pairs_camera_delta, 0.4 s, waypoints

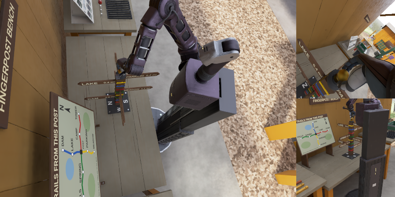R -145 -149 893, -20 36 91, -44 -87 24, 30, tips 13 17 105, 20 60 106, 5 60 106, -8 34 55, -18 33 50. Base. Camera 1303, 20 -36 -91

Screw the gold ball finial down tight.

position x=-1 y=+0 z=+0 rotation rx=-0.7 ry=+1.1 rz=+2.6 grip=-20 thumb thumb_x=+6 thumb_y=+46 thumb_z=-24 index index_x=-2 index_y=-25 index_z=-9 middle middle_x=-1 middle_y=-23 middle_z=-11 ring ring_x=+0 ring_y=+0 ring_z=-3 little little_x=+0 little_y=+0 little_z=-2
